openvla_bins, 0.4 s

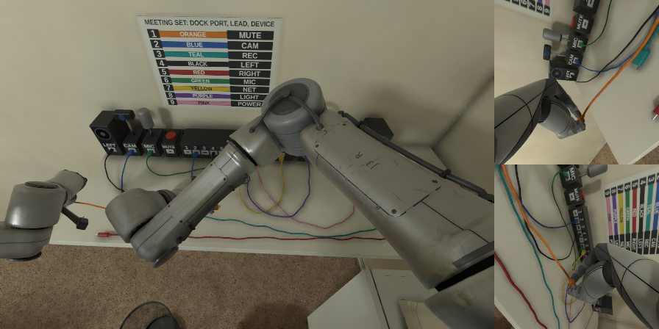R -106 116 615, 63 47 62, -12 -73 67, 2, tips 16 37 134, 18 63 136, 7 49 68, -11 47 60. L -515 101 628, -64 48 60, -9 73 -67, 2, tips 16 -37 135, 17 -63 136, 7 -48 68, -11 -46 60. Base. Head 0 47. Camera 631, 0 -68 -73

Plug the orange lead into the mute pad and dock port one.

133 119 136 129 101 99 0 127 115 135 125 142 137 128 128 127 128 128 127 153 116 138 130 158 163 0 126 139 134 126 118 134 128 127 128 128 128 128 128 128 128 128 128
